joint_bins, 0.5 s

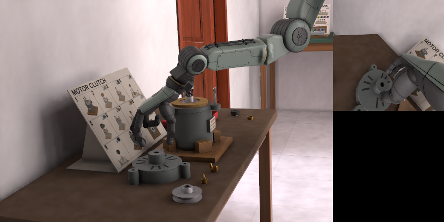R joints -61 25 65 -19 -58 32, 431 565 111, 0 0 -100, 82 57 0, 61, tips 19 16 149, 31 96 150, 8 97 150, -13 49 80. Torso joints 758. Camera -480 1599 539, 62 -75 -24, -78 -63 -7

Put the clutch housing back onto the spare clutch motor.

127 134 96 121 152 140 134 128 128 128 128 128 128 128 128 128 128 128 128 128
